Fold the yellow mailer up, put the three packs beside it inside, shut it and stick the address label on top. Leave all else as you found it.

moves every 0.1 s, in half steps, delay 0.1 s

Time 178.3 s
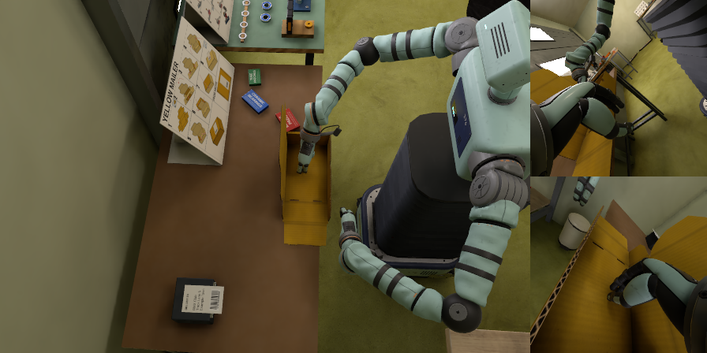C565 R517836419497600494458493410004t513531605i518548605m504547605e571789501 L547835370499594534504534406029t513482604i517439605m503440605e600776292

hold
hold
hold
L500498502
R502496506 L500498504
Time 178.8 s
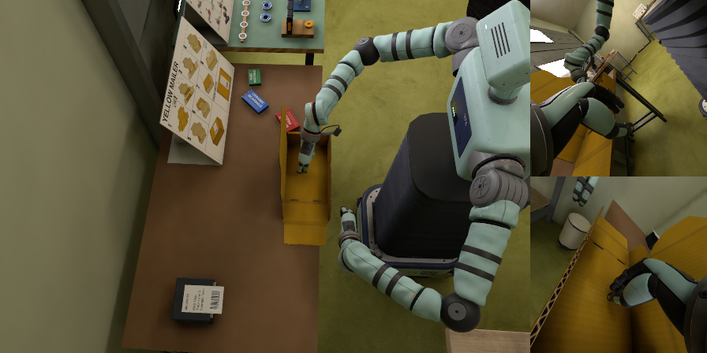C565 R517836419497600494458493410004t513531605i518548605m504547605e571789501 L547835370499594534504534406029t513482604i517439605m503440605e600776292

R502496506
hold
hold
R506508502500494500500 L490496503500502500500
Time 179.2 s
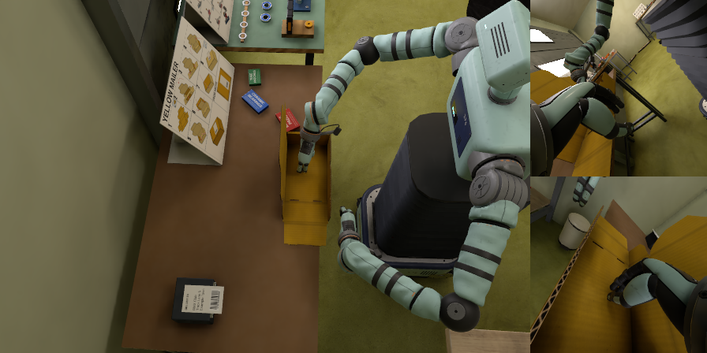C565 R517836419497600494458493410004t513531605i518548605m504547605e572789502 L547835370499594534504534406029t513482604i517439605m503440605e600777292

R508518504500486500500 L480494505
R508520504500486500500 L476492507500504500500
R508516504500490500500 L472492506
R506514504500494500500 L458494507
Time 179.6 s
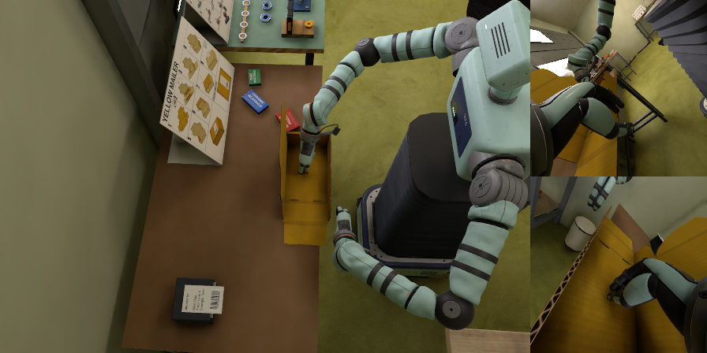C565 R519838420497600493465493406003t512532604i518548605m504547605e572790501 L542834371500594534502534406029t513482604i517439605m503440605e595778295

R502514502 L444496509e460508526
Rt503496501 L441494516
L443494525500502502500
Rt503495501 L452494539500506502500m500499500
